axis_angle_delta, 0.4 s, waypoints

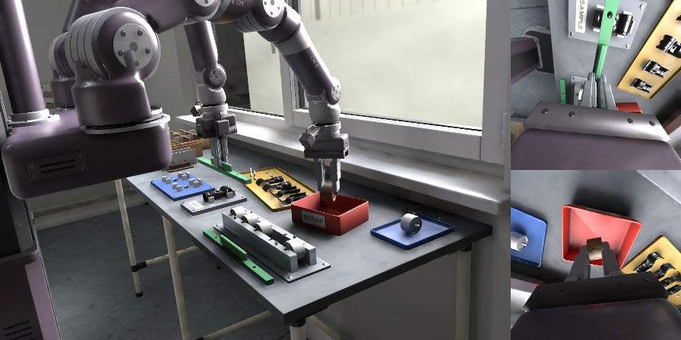R 536 -37 94, -1 0 -100, -59 80 0, 25. L 367 203 146, 0 0 -100, 100 1 0, 7. Base. Camera -75 -867 434, 44 86 -27, 87 -47 -10

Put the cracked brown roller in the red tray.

right position: 0.7 0.3 -4.7; rotation: 0.31 -0.92 0.25 0.1; gripper: 1.4
left position: 0.0 0.0 0.0; rotation: 0.29 -0.96 0.00 0.1; gripper: 0.0
base: 0.0 0.0 0.0
